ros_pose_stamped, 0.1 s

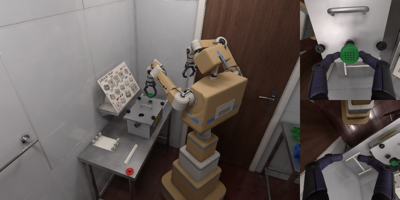R 349 -118 431, 0 0 -100, 9 100 0, 33, tips 0 -25 130, 0 24 130. L 510 167 272, 0 0 -100, 84 54 0, 43, tips 0 29 146, 0 -31 146. Base. Camera -677 1007 1173, 68 -48 -55, -57 -82 0
right_pose: {position: {x: 0.3489, y: -0.1180, z: 0.4308}, orientation: {x: 0.044, y: 0.999, z: 0.000, w: 0.000}}
right_gripper: {position: 0.0326}
right_thumb: {thumb_x: 0.0000, thumb_y: -0.0247, thumb_z: 0.1304}
right_index: {index_x: 0.0000, index_y: 0.0245, index_z: 0.1305}
left_pose: {position: {x: 0.5101, y: 0.1669, z: 0.2718}, orientation: {x: 0.481, y: 0.877, z: -0.001, w: 0.002}}
left_gripper: {position: 0.0434}
left_thumb: {thumb_x: 0.0000, thumb_y: 0.0293, thumb_z: 0.1457}
left_index: {index_x: 0.0000, index_y: -0.0308, index_z: 0.1464}
base: {forward: 0.0000, left: 0.0000, turn_left: 0.000}

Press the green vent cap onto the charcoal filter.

right_pose: {position: {x: 0.3488, y: -0.1183, z: 0.4308}, orientation: {x: 0.044, y: 0.999, z: 0.000, w: 0.000}}
right_gripper: {position: 0.0324}
right_index: {index_x: 0.0000, index_y: 0.0243, index_z: 0.1304}
left_pose: {position: {x: 0.5092, y: 0.1689, z: 0.2583}, orientation: {x: 0.481, y: 0.877, z: 0.001, w: -0.001}}
left_gripper: {position: 0.0289}
left_thumb: {thumb_x: 0.0000, thumb_y: 0.0077, thumb_z: 0.1383}
left_index: {index_x: 0.0000, index_y: 0.0028, index_z: 0.1338}
base: {forward: 0.0000, left: -0.0001, turn_left: 0.000}
